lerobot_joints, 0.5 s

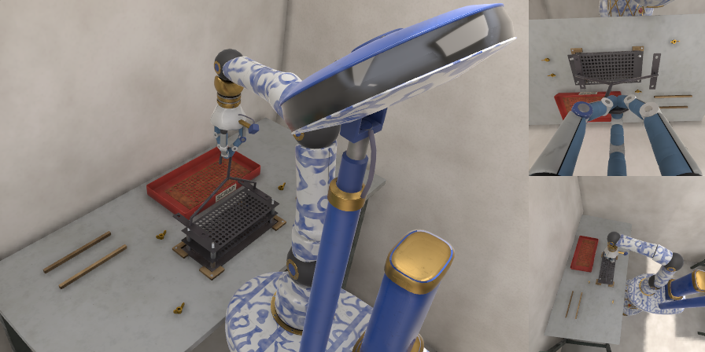R joints 19 4 3 96 0 81 -74, 426 -106 352, -1 1 -100, 54 84 0, 0, tips 0 -6 147, 6 3 147, -5 4 147. Torso joints 526. Base. Camera -316 699 1130, 48 -63 -61, -76 -64 7
{"j1.pos": 19.3, "j2.pos": 3.6, "j3.pos": 3.2, "j4.pos": 95.8, "j5.pos": 0.0, "j6.pos": 81.1, "j7.pos": -73.6, "grip.pos": 0, "thumb_x.pos": 0.0, "thumb_y.pos": -6.3, "thumb_z.pos": 146.9, "index_x.pos": 5.6, "index_y.pos": 3.3, "index_z.pos": 147.2, "middle_x.pos": -5.2, "middle_y.pos": 3.5, "middle_z.pos": 147.3, "t1.pos": 526.3, "forward.pos": 0.0, "left.pos": 0.0, "turn_left.pos": 0.0}

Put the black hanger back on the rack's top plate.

{"j1.pos": 22.2, "j2.pos": 6.1, "j3.pos": 0.7, "j4.pos": 96.2, "j5.pos": -0.2, "j6.pos": 77.8, "j7.pos": -78.8, "grip.pos": 2, "thumb_x.pos": 0.0, "thumb_y.pos": 5.2, "thumb_z.pos": 140.3, "index_x.pos": -10.1, "index_y.pos": -5.9, "index_z.pos": 137.1, "middle_x.pos": 10.8, "middle_y.pos": -6.2, "middle_z.pos": 136.6, "t1.pos": 526.4, "forward.pos": 0.0, "left.pos": -0.2, "turn_left.pos": 0.0}
